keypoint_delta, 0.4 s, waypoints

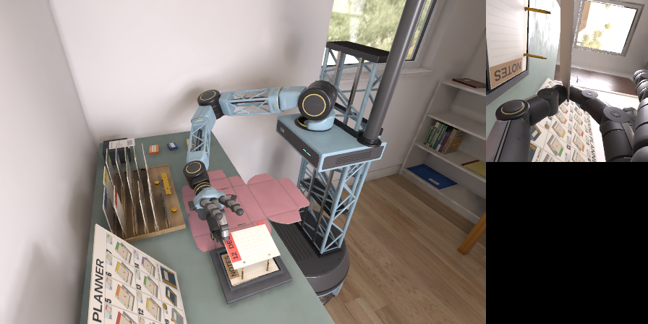R -36 597 518, 41 10 -91, 14 -99 -4, 0, tips 0 -11 175, 30 99 175, 0 8 178, -30 99 175. Base. Camera 717, 2 55 84, 100 -3 0

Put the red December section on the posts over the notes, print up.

R505516505493505498488505495t500518491i500500500m500471484r500500500
